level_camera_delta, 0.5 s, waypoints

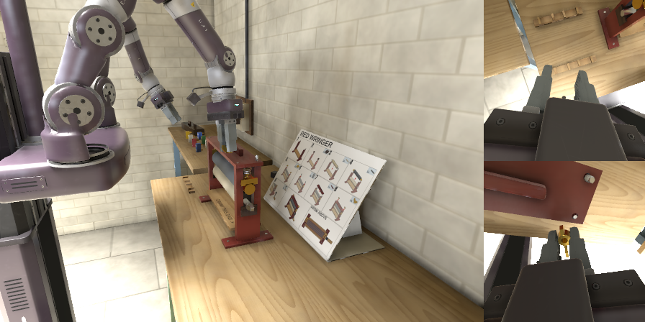R -38 212 792, 8 98 -16, 69 -17 -70, 17. L -281 223 1280, 54 84 -8, -13 0 -99, 34. Base. Camera 499, 0 30 95, 100 1 0

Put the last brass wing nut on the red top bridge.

R572493505519520507491 L501500500 B500500500
